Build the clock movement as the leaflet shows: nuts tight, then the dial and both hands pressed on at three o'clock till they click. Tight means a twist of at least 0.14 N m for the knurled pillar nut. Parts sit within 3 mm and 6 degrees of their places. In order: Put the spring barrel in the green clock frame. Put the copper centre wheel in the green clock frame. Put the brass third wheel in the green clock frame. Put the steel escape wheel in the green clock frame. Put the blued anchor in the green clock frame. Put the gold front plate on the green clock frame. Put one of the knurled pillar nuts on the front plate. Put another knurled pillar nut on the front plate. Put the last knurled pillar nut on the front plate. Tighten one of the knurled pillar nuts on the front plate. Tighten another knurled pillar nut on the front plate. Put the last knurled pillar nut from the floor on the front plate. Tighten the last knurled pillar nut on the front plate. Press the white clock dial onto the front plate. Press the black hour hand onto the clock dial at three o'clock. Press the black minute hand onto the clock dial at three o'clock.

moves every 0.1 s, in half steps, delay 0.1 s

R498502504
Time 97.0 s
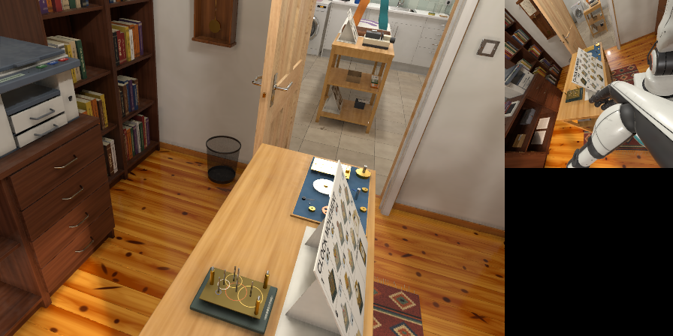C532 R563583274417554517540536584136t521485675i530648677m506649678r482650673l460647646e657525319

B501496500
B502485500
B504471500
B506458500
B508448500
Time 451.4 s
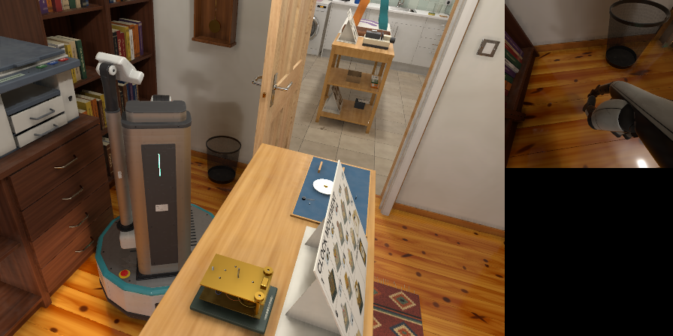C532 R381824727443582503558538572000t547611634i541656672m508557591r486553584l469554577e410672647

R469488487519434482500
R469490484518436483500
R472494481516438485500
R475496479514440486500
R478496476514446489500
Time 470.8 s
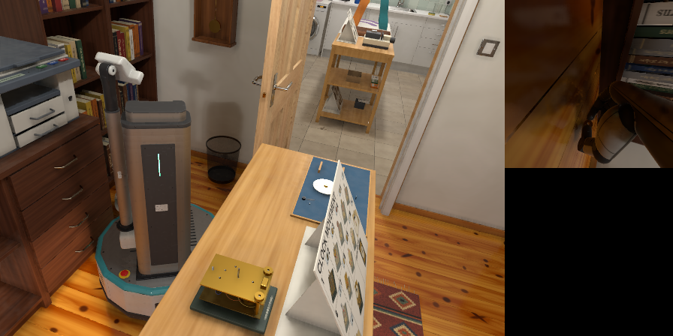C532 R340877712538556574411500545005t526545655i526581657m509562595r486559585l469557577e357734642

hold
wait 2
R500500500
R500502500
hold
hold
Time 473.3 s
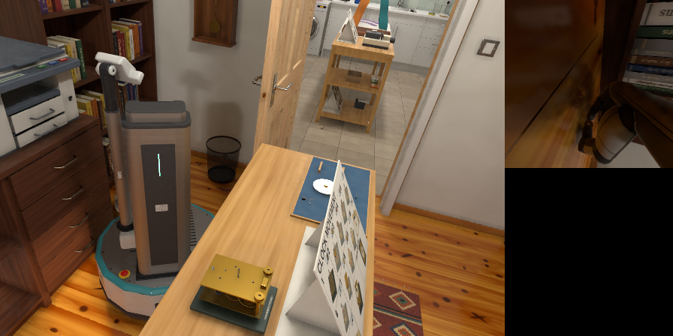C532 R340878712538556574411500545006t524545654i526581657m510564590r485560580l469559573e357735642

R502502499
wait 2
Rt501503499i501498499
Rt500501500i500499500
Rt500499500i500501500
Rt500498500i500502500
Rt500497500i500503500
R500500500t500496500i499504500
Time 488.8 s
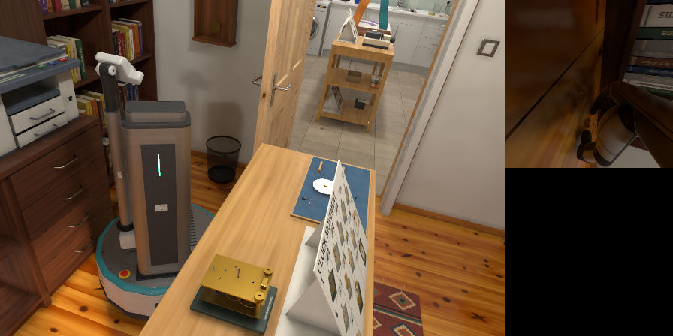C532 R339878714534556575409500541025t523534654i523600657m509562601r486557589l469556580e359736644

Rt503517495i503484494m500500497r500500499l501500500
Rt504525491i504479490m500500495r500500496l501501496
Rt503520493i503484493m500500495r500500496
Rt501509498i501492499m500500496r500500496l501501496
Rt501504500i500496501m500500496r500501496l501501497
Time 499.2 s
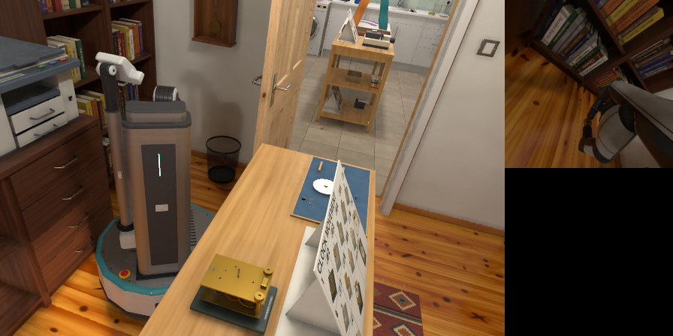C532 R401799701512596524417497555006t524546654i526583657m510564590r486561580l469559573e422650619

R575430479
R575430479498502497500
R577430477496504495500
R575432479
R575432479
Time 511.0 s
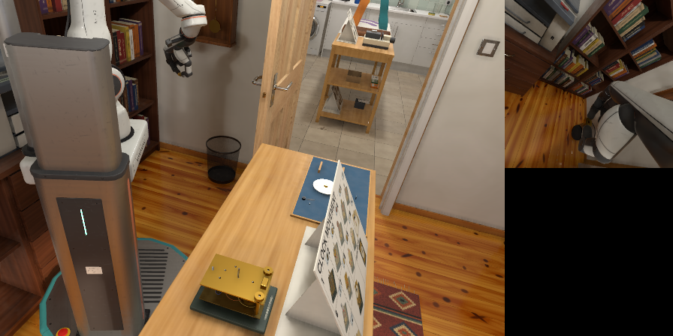C532 R440618604518597518429500570006t524545655i525583657m509562596r486559586l469557577e399504505

B501499492
B501500486
B500500479
B500500473
B501501467
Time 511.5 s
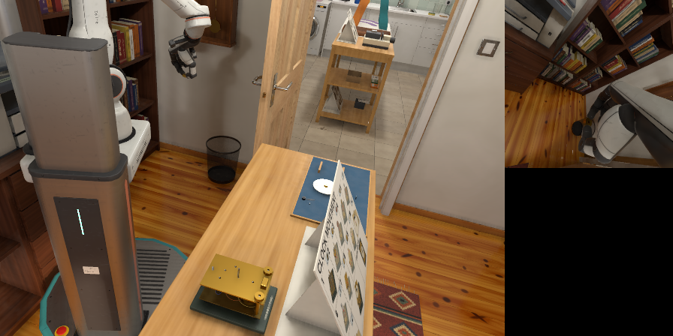C532 R446618602519597517432501574006t524545655i525583657m509562596r486559586l469557577e399504505

B502501462
B502501457
B502502451
B502502447
B502501442
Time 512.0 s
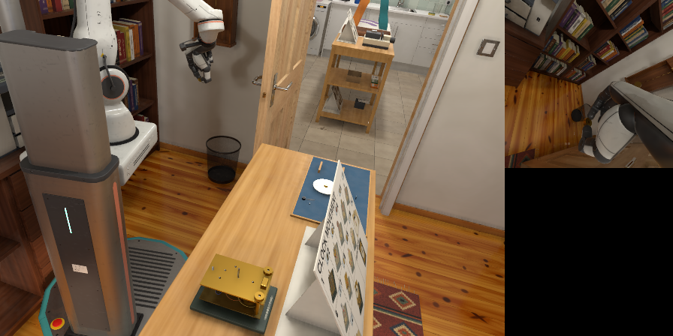C532 R464618593521597514445500584006t524545655i525583657m509562596r486559586l469557577e401504505

B502501438
B502501434
B502501430
B503501427
B503501424
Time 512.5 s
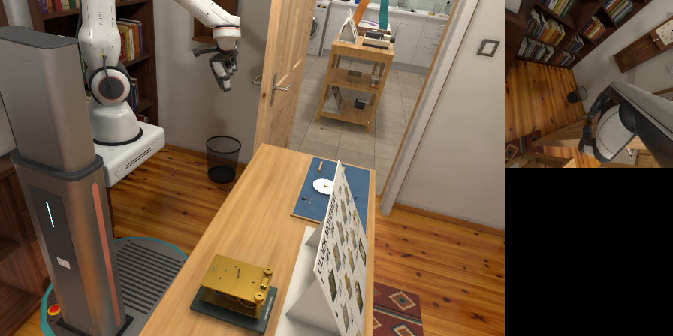C532 R488618574524597508468500595006t524545655i525583657m509562596r486559586l469557577e405504505

B503500421
B502500420
B502501418
B503501417
B503501416
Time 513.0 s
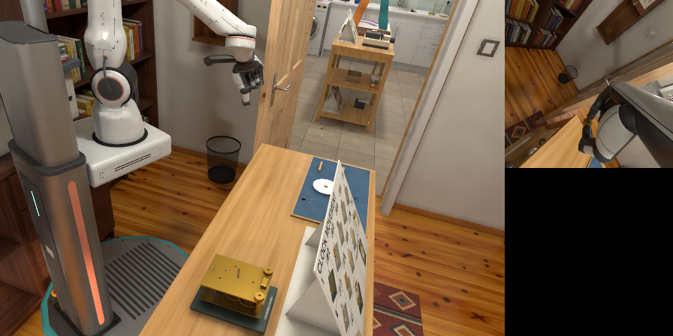C532 R509618545525597500498500600006t524545655i525583657m509562596r486559586l469557577e409504504

Rt500503498 B503500416
B503499416
B504499417
B504500418
B503501420
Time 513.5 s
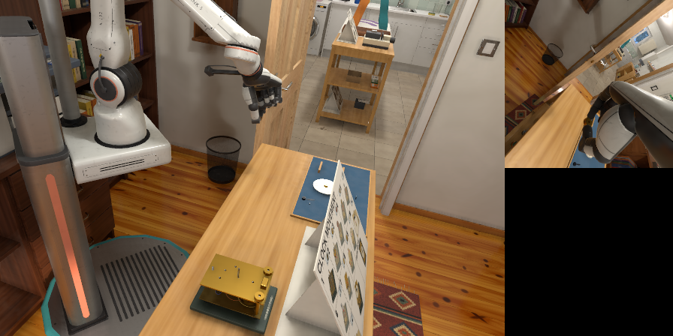C532 R520617508524597492530500595006t524545654i525583657m509562596r486559586l469557577e415504501

B502501422
B501501424
B501501426
B502501431
B502501433
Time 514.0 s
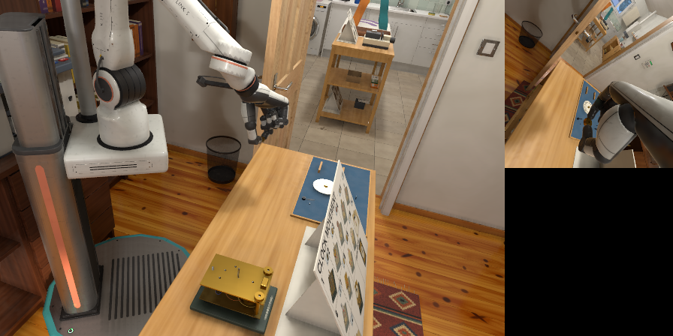C532 R520617473521597486557500582006t524545654i525583657m509562596r486559586l469557577e418504497

B502501438
B503501442
B503500447
B502500452
B502500456
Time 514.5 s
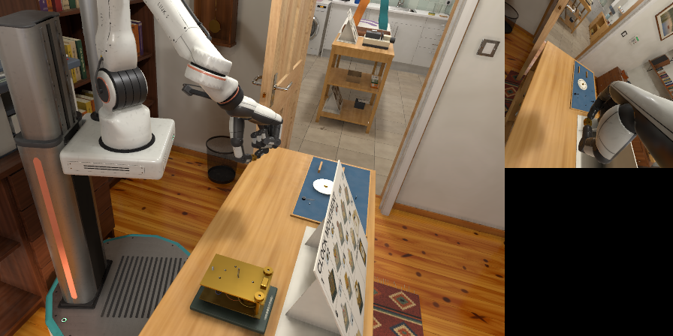C532 R514618447517597481574500567006t524545654i525583657m509562596r486559586l469557577e418504494

B501500462
B500500467
B500501473
B500501479
B500501485
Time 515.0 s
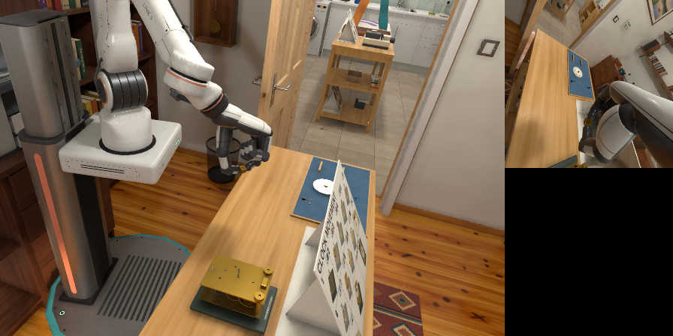C532 R507618433515597479582500557006t524545654i525583657m509562596r486559586l469557577e418504492

B499500491
hold
hold
hold
R493502482500506500500
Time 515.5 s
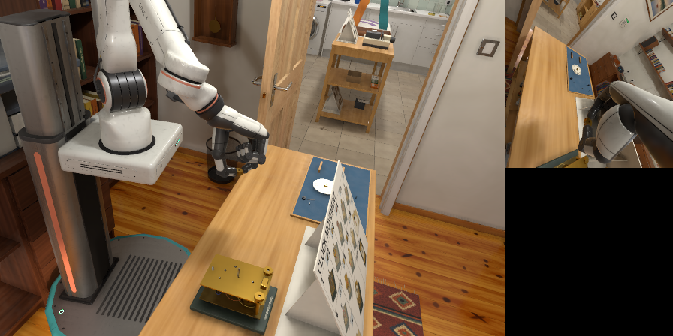C532 R506618430514597479583500555006t524545654i525583657m509562596r486559586l469557577e418504492

R488506459500514500500
R480512434500520497500
R475520415500526497500
R472530407500530497500
R472540407500530497500i501497499r500500499
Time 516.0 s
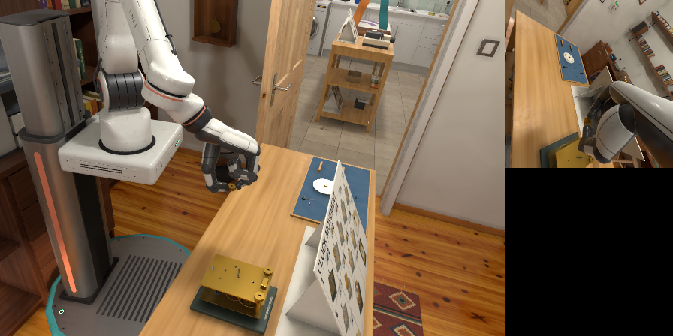C532 R501621414512597478592498540006t524545654i525583657m509562596r486559586l469557577e420504487

R474550413499528498500t501504499i501496499m500501498r500501498l501500499
R476562419497526500500i501496498m500501497r500501497l500501498
R480576434496522498500t501505499i501495498m500501496r500501496l500501497
R484582448496518498500t501505498m500501496l500501497
R489578470497512500500r499501497l500501498
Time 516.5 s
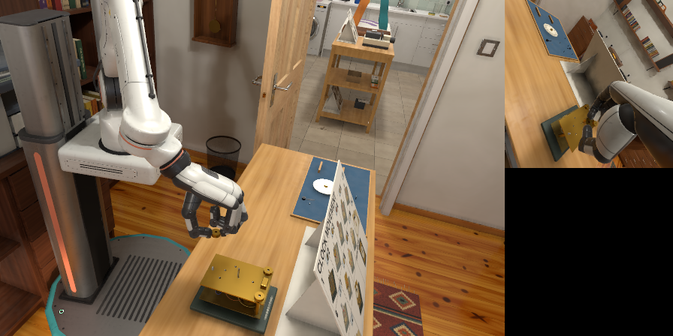C532 R495639393508597476598496517006t524546655i526583657m509563592r486560582l469558575e427508469

R496566488l500501498
R499548498m500500499
R498530501
R498514504
Rt500503499i500496498
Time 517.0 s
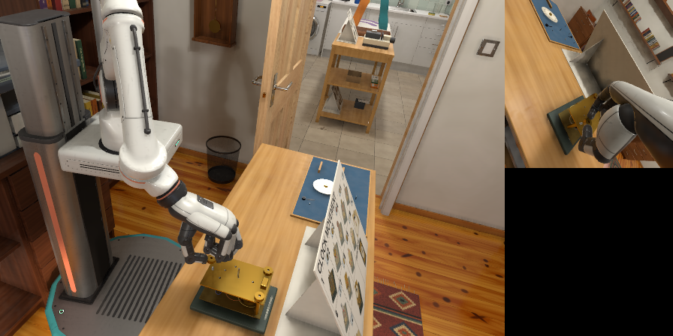C532 R493653389507597476599496514006t524546654i526583657m509564589r485561580l468559572e431513457

Rt500502500i500498499m500500502r500500501l501499502
Rm500499504r500499503l501499503
R500498500m500499505r500499504l501499504
Rr500499503l501499503
hold
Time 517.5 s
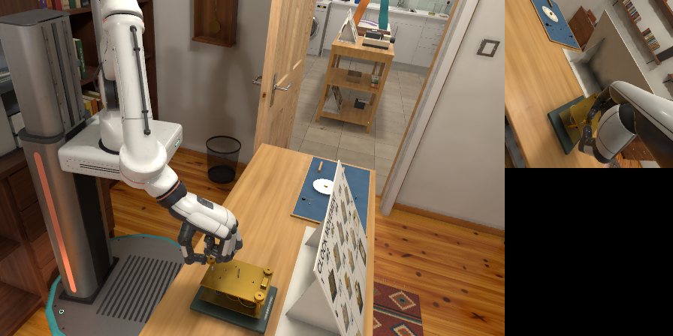C532 R493653389507597475599496514006t524545655i526583657m509563594r486560583l469558576e431513457

hold
Rm500500502r500500501
hold
R501496504
hold
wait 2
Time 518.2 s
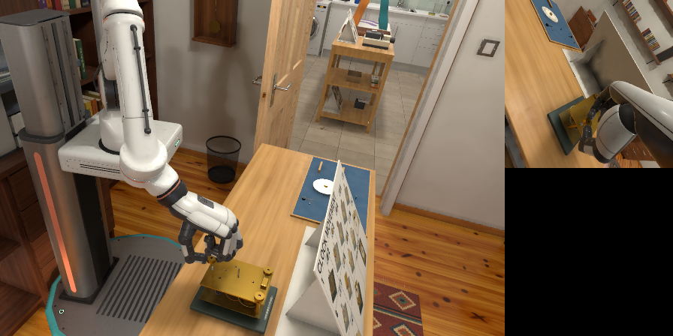C532 R494653390507597475599496514006t524545655i526583657m509563596r486559585l469557577e431513458

R503504500
R507508499
R507510499
R503508500
R498506501
hold
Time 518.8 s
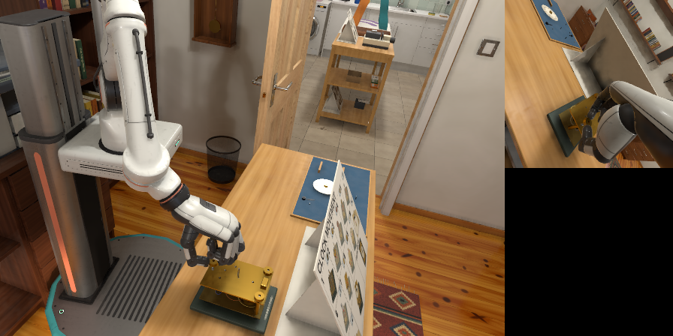C532 R495655389507597475599496514006t524545655i526583657m509563596r486559585l469557577e432514456

hold
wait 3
R498500501
R498502501
R500504500
R500504500
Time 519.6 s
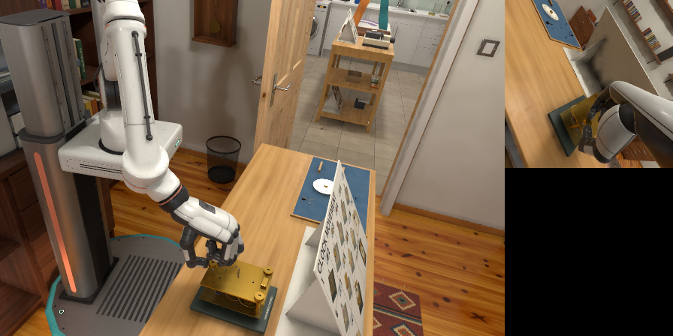C532 R494656389507597475599496514006t524545655i526583657m509563596r486559585l469557577e433514455

R500502503
R500500503
hold
hold
hold
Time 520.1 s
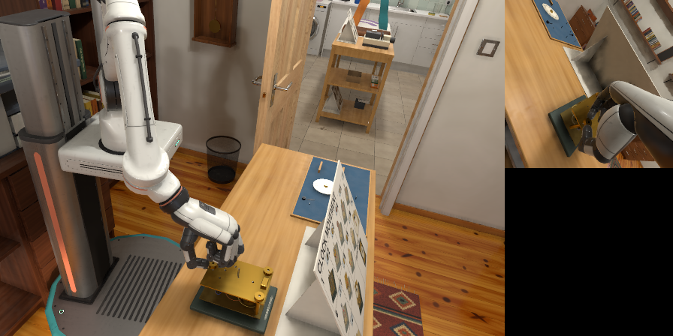C532 R495656389507597475599496514006t524545655i526583657m509563596r486559585l469557577e433514455

hold
R498500501
R499500498
R499500498
R498502501
hold
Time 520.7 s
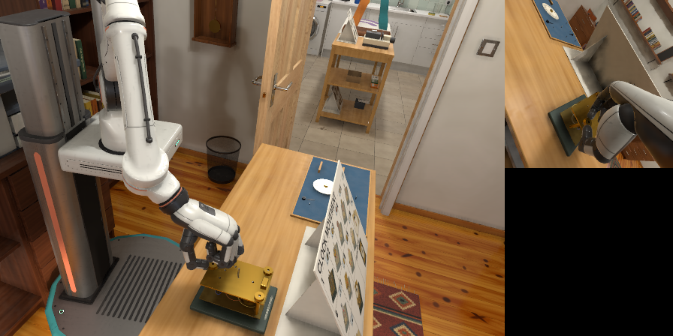C532 R495657389507597475599496514006t524545655i526583657m509563596r486559585l469557577e433515454

hold
hold
hold
hold
R501500502
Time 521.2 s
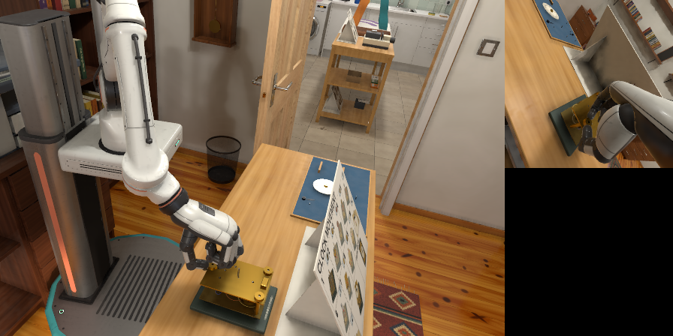C532 R494657389507597475599496514006t524545655i526583657m509563596r486559585l469557577e433515454

R501502502
R498502501
R498500501
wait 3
Rt501501499i500499499
Rt501500500i500499500
Rt500499500i500501500
Rt500498500i500502500
Rt500497500i500503500
Rt500497500i500503500
